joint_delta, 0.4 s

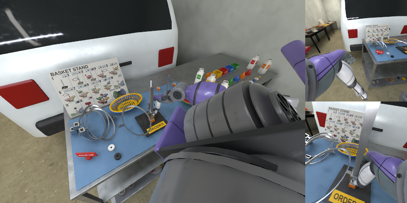R joints 143 131 -141 114 64 -38 32, 307 -457 888, 17 36 -92, 87 -50 -3, 21, tips 15 28 125, 24 64 126, 7 64 125, -10 43 56. L joints 76 109 -77 120 136 -42 -25, 315 330 1047, -17 -47 -87, -94 35 0, 96, tips 15 12 123, 21 -106 124, 4 -106 125, -13 -107 122. Torso joints 489. Base. Head -62 44. Camera 94 -73 1385, 34 -64 -69, -88 -48 0

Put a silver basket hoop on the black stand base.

R520499455471487533495485t503524492i498487496m499490496r500500500 L501501501501500499501500 B500500500
